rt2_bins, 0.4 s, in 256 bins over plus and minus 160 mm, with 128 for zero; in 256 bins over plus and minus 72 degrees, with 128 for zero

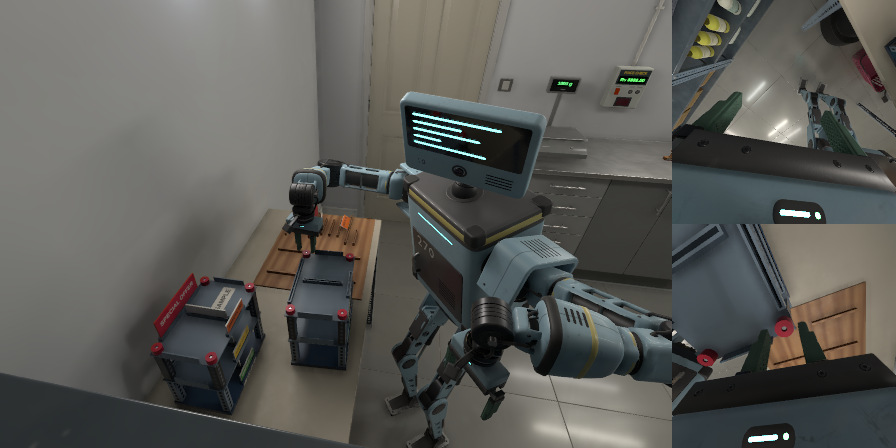R 449 -231 280, 0 0 -100, 77 -64 0, 39. L 286 392 317, 0 0 -100, 0 -100 0, 110. Base. Camera 694 672 1032, -30 -76 -58, -93 37 0

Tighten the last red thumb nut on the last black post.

0 128 128 128 128 128 217 164 128 128 128 128 128 128 0 128 128 128
